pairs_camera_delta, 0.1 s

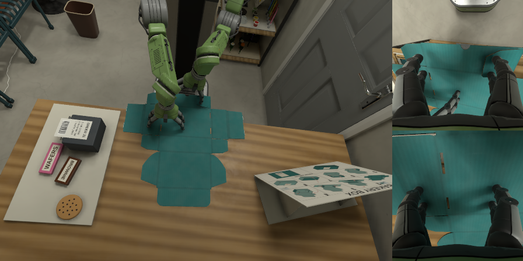R -131 -33 895, -14 43 89, 99 8 11, 126, tips 18 -74 147, 18 74 147, -18 74 147, -18 -74 147. L -45 -162 935, -35 40 85, 94 17 30, 126, tips 19 74 147, 18 -74 147, -18 -74 147, -18 73 147. Base. Camera 1637, 13 -43 -89

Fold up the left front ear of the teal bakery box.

R: position x=+0 y=+1 z=+3 rotation rx=+0.1 ry=-0.1 rz=+0.0 thumb thumb_x=+0 thumb_y=+0 thumb_z=+0 index index_x=+0 index_y=+1 index_z=+0 middle middle_x=+0 middle_y=+0 middle_z=+0 ring ring_x=+0 ring_y=+2 ring_z=+0 | L: position x=+13 y=-3 z=-6 rotation rx=-1.7 ry=+1.9 rz=-1.8 thumb thumb_x=+0 thumb_y=+0 thumb_z=+0 ring ring_x=+0 ring_y=+0 ring_z=+0 | base forward=+0 left=+0 turn_left=+0.0
